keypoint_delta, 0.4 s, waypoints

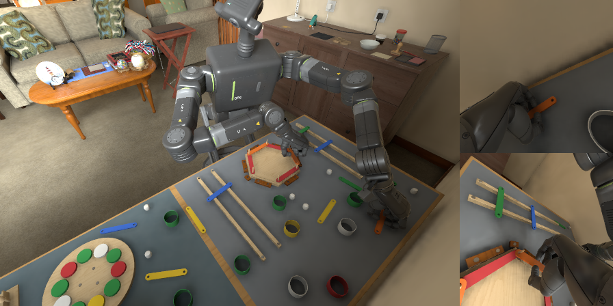R 225 605 584, 1 99 -15, 100 0 10, 4, tips 17 33 106, 18 60 108, 6 43 74, -10 41 66, -22 39 60. L 449 641 332, 0 100 0, -79 0 62, 4, tips 18 -33 106, 19 -60 107, 7 -45 64, -10 -42 58, -22 -41 52. Base. Camera 637, -2 70 71, 100 3 0

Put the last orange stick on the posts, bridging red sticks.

R500500500504501500495501499t500502498i500495498m500500498r500500498l501501498 L501501500502499497495499502t501498499i501504499m500500500r500500500l501501501 B500500500
